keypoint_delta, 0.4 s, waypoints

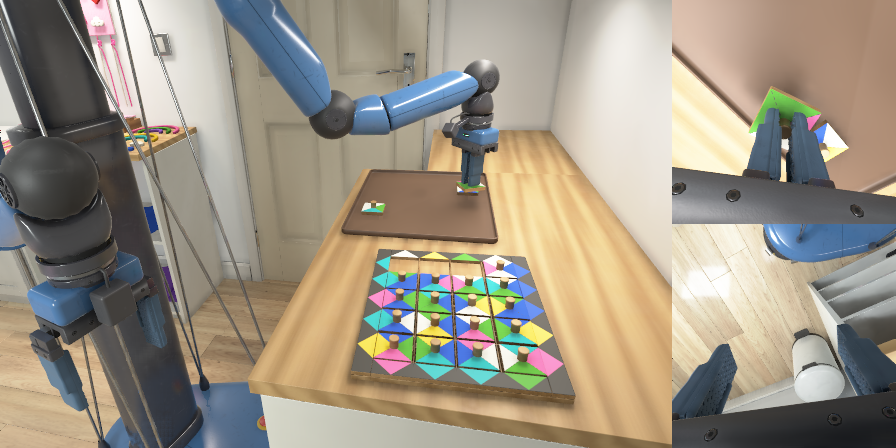R -266 346 373, 0 100 0, 49 0 87, 94. L 294 363 947, 0 100 1, -45 -1 89, 12. Base. Camera 430, -2 44 90, 100 5 0

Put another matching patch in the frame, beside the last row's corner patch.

L475500414518501498485501502 B500500500
